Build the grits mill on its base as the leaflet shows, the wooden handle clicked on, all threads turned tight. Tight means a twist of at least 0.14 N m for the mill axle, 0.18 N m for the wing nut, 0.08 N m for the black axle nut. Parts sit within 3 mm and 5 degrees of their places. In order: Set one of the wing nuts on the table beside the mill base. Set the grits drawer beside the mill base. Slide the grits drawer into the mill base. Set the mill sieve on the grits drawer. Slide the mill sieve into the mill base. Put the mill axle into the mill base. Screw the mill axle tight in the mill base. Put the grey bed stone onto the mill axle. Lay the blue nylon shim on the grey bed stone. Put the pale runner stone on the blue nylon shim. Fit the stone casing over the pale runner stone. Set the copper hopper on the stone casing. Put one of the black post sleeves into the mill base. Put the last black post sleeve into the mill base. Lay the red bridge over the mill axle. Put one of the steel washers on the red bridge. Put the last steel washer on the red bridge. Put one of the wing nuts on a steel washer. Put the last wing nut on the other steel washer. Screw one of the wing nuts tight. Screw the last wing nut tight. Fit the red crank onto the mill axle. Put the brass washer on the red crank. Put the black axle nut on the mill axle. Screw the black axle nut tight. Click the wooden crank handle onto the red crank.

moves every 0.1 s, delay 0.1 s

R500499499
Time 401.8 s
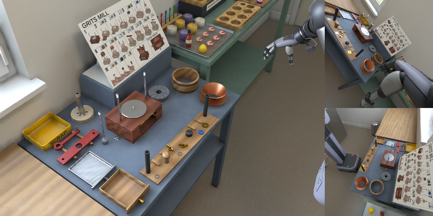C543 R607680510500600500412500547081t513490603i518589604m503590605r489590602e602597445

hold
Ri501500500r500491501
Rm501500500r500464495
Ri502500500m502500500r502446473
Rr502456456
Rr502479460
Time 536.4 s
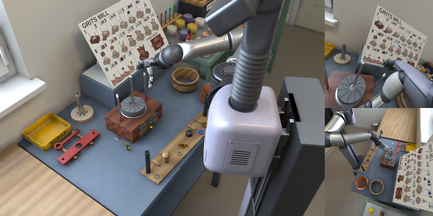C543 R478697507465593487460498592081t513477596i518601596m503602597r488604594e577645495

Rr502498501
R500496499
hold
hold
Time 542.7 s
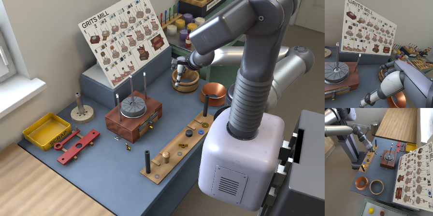C543 R509691499462593498489497599061t513489603i513589604m505537562r491534556e601645460

hold
hold
hold
hold
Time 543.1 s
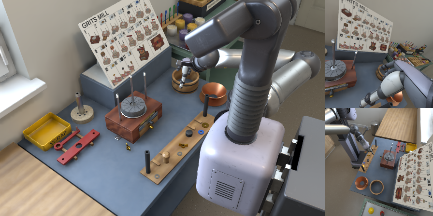C543 R513691498462593499492498600061t513489603i513589604m505537562r491534556e604645454

hold
hold
hold
hold
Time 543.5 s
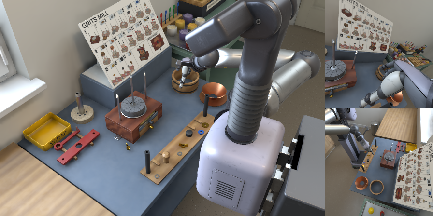C543 R512691498463593500492497600061t513489603i513589604m505537562r491534556e604645454

hold
hold
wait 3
R502507498500499500500t500506501i500494501
R506515496500497500500t500510499i499488497
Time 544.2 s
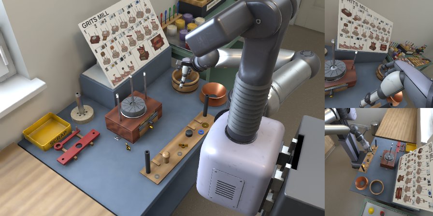C543 R512691498462593499492498600061t513490603i513589604m505537562r491534556e604645454

R512529493499495501500t500514494i500484490
R517540490499493501500t500513488i500487487
R523555487499490502500t500511488i501490490
R527565485499488502500t500511492
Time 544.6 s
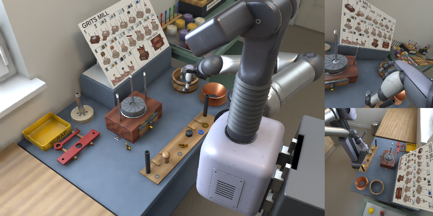C543 R516700496462592497487498599034t513506596i513570594m505537562r491534556e606645451

R530574482499487502500t500504496i500497499
R532578480498486502500t500502499i500497500
R533579480498486502500t500502499
R531576481498486502500t500508499i501492498m500500498r500500498
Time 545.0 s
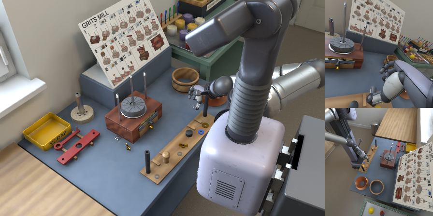C543 R525723491460591491474498597026t513512591i513565592m505537562r491534556e610647446

R527568483498488501500t500502499i500497499m501500500r500500499
R522558485498490501500t501508498i502491497m500500498r500500498
R514545489t500498500i499504501m500500501r500500501
R508533493499496500500i499504501
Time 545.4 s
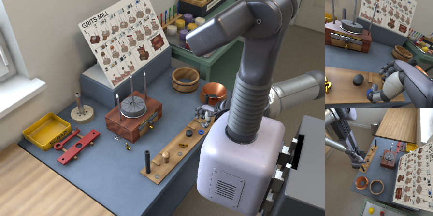C543 R534744486460590484462499592016t513519589i515558590m505537561r491534554e611656443

R503520497t500496501
hold
hold
hold
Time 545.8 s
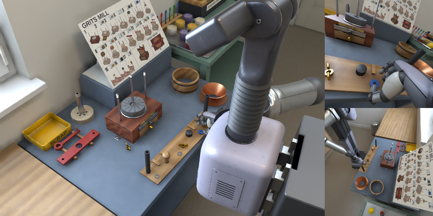C543 R536750485460590482460500591022t513516590i514563591m505537562r491534556e610662442

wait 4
R499499500
hold
hold
R499505499
R499510498
R499513498
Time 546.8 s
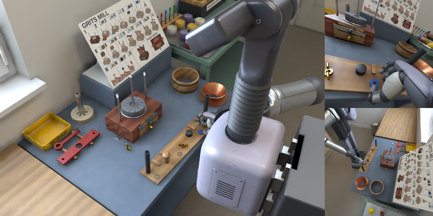C543 R536751485460590482460500592022t514515590i513563591m505537562r491534556e610662443

R499513498
R499509499
hold
hold
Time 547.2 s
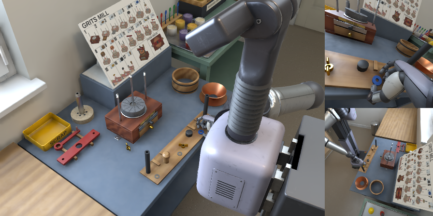C543 R536755485460590483460500592022t514515590i513563591m505537562r491534556e609665442

Rt500503500i500496500
Rt500504500
Rt501505500i501495500
Ri501495500
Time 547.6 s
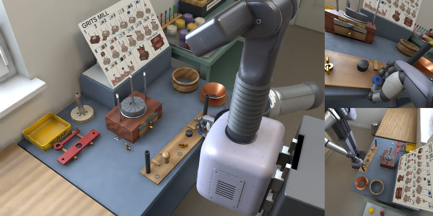C543 R536755485460590483460500592018t514518590i514560591m505537562r491534556e609666442

Ri500495500
Rt500502500i500496500
Rt500502500i500496500
Rt500503500i501495500
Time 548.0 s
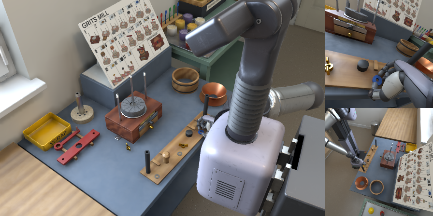C543 R536755485460590483460500592012t514521590i515555591m505537562r491534556e609666442

Rt500503500
Rt500500499i500499500
Rt500503498i500497498m500500499r500500499
Rt500505498i500495497m500500497r500500497
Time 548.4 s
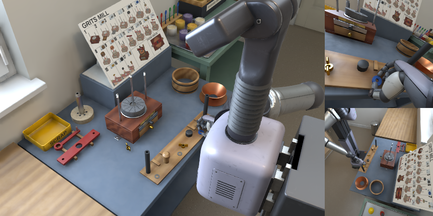C543 R536755485460590483460500592011t514522591i515553592m505537562r491534556e609666442

Ri501495497
Rt500506498i501493497m500500497
Rm500500497r500500498
R499496500r500500498
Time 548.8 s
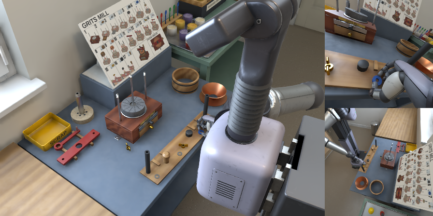C543 R536755485460590483460500592010t514523591i515554592m505537559r491534553e609666442

R499491500
R499485500m500500497r500500498
R499480499
R499471499r500501498
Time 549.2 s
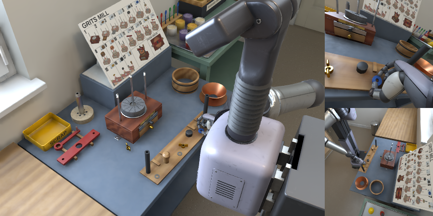C543 R536752485460590482460500592010t514523591i515554592m505537556r491534550e609664442

R499461499m500500498r500501498
R499453500e506461500
R498451499
R498457499m500501499r500501499
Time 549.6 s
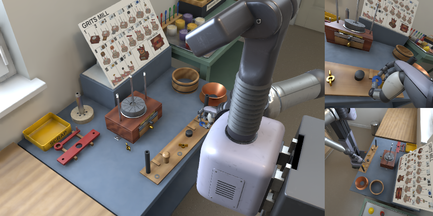C543 R536741485460590483460500592010t514523591i515554592m505537553r491535548e611654443

R498467499
R499480499
hold
R499496499
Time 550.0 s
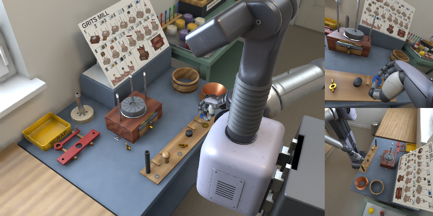C543 R536731485460590482460500592011t514523591i515554592m505538553r491536547e612644442

hold
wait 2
R493495501500501500500
R485489503500502500500
R474481506500505500500
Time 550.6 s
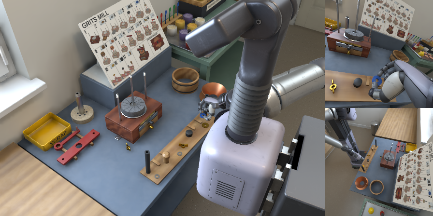C543 R535730485460590482460500592011t514523591i515554592m505538553r491536547e612643442

R464474508500507500500
R452465511500510500500
R442459513500513500500
R434454515499517500500
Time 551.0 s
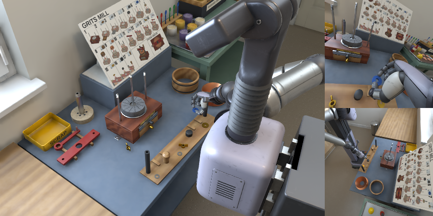C543 R526723487459590485466500594011t514523591i515554592m505538553r491536547e609643446

R429452516499521500500
R427450517499524501500
R426450517499525501500
R426451517499523501500
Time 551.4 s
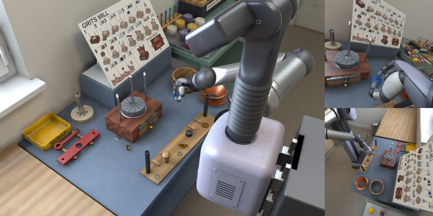C543 R505709493457590492485502599011t514523591i515554592m505538553r491536547e598646460

R426454517499519500500
R428458516499513500500
R433463513500508500500
R443471510
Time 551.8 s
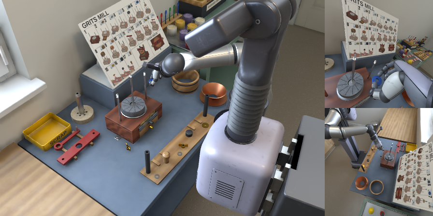C543 R482695499456590500507503600011t514523591i515554592m505538553r491536547e575647474

R456480508
R471494505
R483505503
R492508501
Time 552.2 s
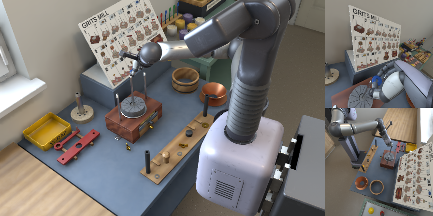C543 R466687502456590502511503599011t514523591i515554592m505538553r491536547e559645478

hold
hold
R500500499
hold
